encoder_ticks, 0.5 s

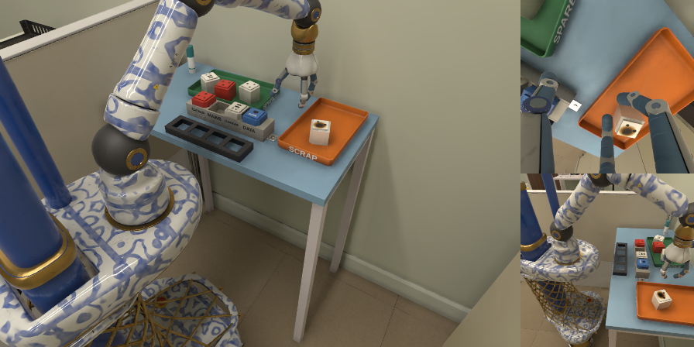R joints -1 35 -12 79 8 65 60, 592 -62 970, 1 0 -100, 30 -95 0, 74, tips 0 -86 146, 21 13 146, -22 13 146. Torso joints 506. Base. Camera -185 -598 1527, 55 49 -67, 66 -75 0
2035,2451,1909,2951,2139,2792,2734,74,0,-86,146,21,13,146,-22,13,146,506,0,0,2048

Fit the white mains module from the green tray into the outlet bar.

1875,2475,1893,2914,2155,2812,3032,74,0,-85,146,21,13,146,-21,12,146,506,0,0,2048
